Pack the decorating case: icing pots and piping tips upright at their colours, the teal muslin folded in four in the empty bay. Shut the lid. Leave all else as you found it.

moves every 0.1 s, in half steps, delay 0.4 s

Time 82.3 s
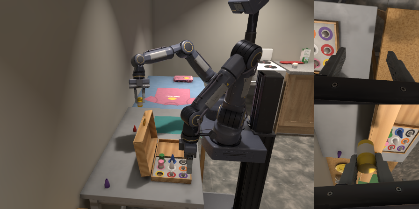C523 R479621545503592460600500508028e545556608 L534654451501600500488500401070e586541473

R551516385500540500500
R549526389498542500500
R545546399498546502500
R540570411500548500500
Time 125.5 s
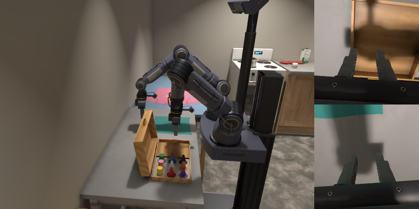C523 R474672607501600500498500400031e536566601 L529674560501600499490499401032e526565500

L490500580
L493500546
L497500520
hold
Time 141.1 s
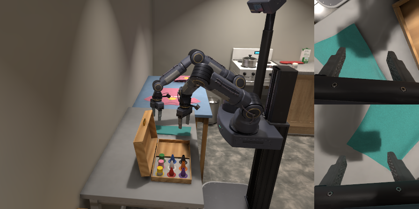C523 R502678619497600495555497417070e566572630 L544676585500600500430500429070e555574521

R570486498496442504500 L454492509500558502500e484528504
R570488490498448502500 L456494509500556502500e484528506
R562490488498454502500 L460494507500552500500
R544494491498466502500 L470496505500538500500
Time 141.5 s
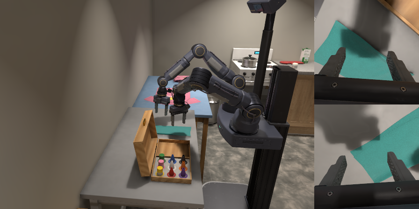C523 R511674627497600492584498446070e572564641 L535673586501600500407501463070e553578519

R524498495 L486498502500518502500
L498498500500506502500
L502498500
hold
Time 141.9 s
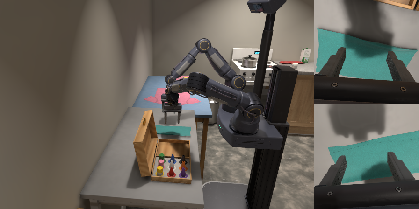C523 R525671626498599488598500482070e580558648 L525672588500600500400500503070e550584519

R502512498500500500464 L504512504500500500464
R504536490500502500500 L504536510
R508556484500504500500 L506556516500502500500
R507568480500504500500 L506568518500504500500
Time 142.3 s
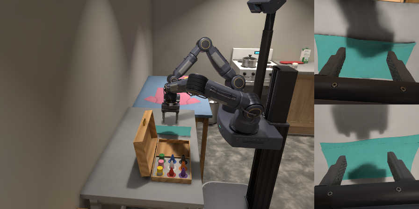C523 R527671625499599488599500489070e581557649 L523672588500600500401500512070e549585520

R508568484500504500500 L508568518500504500500e481546523
R506562488 L506562514e484542516
R504552492 L504554506500502502500e488534514
R502542496 L502542502e492526508
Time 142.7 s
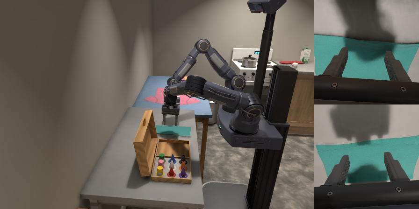C523 R528678624499599488599500488052e577560647 L524678590500600500401500512055e547588522

R502530500 L502530500e494522506
R502522500 L502522500
R502512500 L502512500
hold
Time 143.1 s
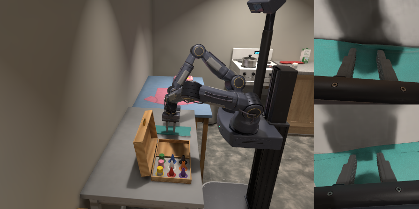C523 R529692621499599488599499486034e570568644 L525692593500600500401500515034e544596526

hold
R502508500500502500500 L502510502500500498500
R502508500500502500492 L502510502500498498492
hold
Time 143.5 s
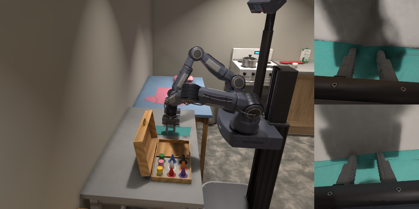C523 R529696621498599488599500486034e568571644 L525696593499600500401500515034e543599527

L504510502500500498500
hold
L504510500500500498492
R502508500500500500492
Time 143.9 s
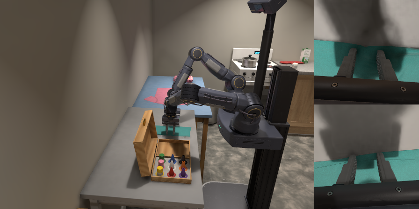C523 R529696621499599488599499485034e568571644 L524696593500600500401500514034e543599527

L504510498500500498492
R502508500500500500492
L504510498500500498493
R502508500500500502495
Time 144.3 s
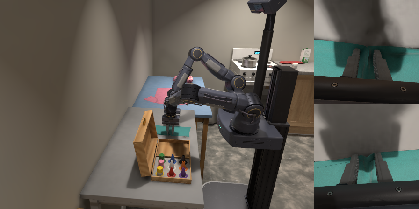C523 R529696621499599488599499485026e568571644 L524696593500600500401500514022e543600528

L504510498500500498496
R502508500500500500497
L506510498500500498497
hold
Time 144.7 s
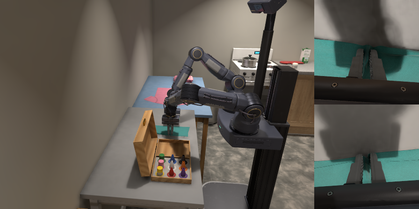C523 R529696621499599488599499485012e567571644 L524696593501600500401501514010e543600528

hold
hold
hold
hold
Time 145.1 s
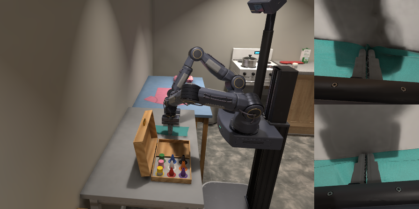C523 R529696621499599488599499485002e567571643 L524696593501600500401501514002e543600528

R500490502 L506492498
R500470502 L506472498
R502448500 L502448498
R506438500 L504438498
R504446500 L502446498e508474492
R502462502500500500500 L502462498e504486494
R500482500 L500480498498500500500e502494498
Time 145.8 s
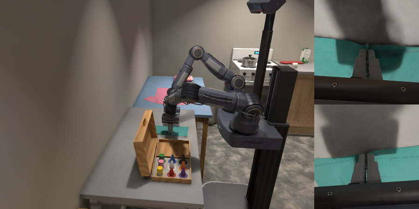C523 R528692621499599488599499485002e569570644 L525693593502600501401502514002e544598527

hold
hold
hold
hold
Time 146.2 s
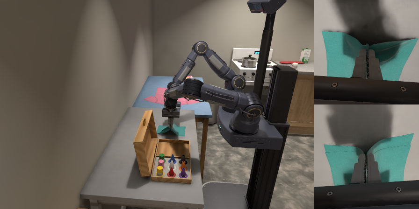C523 R529682621499599488599499485002e574563645 L525683593502600500401502514002e546592525

R504470502 L502470498
R504438500 L504440498
R508416492e544456497 L508416492
R514412482 L513412480
R527422455 L529424453e533452449
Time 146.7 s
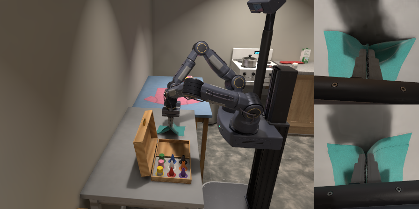C523 R529682621499599488599499485002e575562645 L525682593502600500401502514002e546592525

R542440429 L544442427e544454427
R557464404500498500500 L557462402500498500500e556454412
R565482396 L565482392e566456408
R567492392500498500500 L569494390e574458412
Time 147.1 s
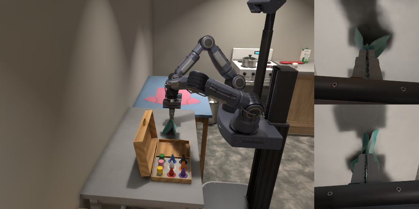C523 R530665618499599488599500485002e584554645 L526665591501600500401501514002e550582522

R567496390500498500500 L571496388e586458418
R567496392 L569494390498498498500e596456425
R565496392500498500500 L567496390e606456437
R561500388 L561500386500498500500e617456447
